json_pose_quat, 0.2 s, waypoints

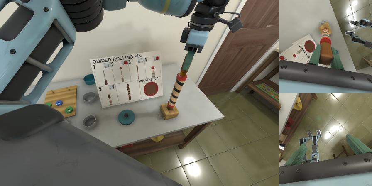R 355 -355 405, 0 0 -100, 0 -100 0, 110. L 564 18 351, 0 0 -100, -100 1 0, 26. Base. Head 25 48. Camera 176 33 572, 61 28 -74, 42 -91 0
{"right": {"position": [0.355, -0.355, 0.405], "rotation": [0.000, -1.000, 0.000, -0.001], "gripper": 0.110}, "left": {"position": [0.564, 0.018, 0.351], "rotation": [0.001, 0.703, -0.711, 0.001], "gripper": 0.026}, "base": [0.000, 0.000, 0.000], "head": [0.435, 0.837]}

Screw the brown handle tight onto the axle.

{"left": {"rotation": [0.001, 0.690, -0.724, 0.001], "gripper": 0.016}, "head": [0.434, 0.836]}
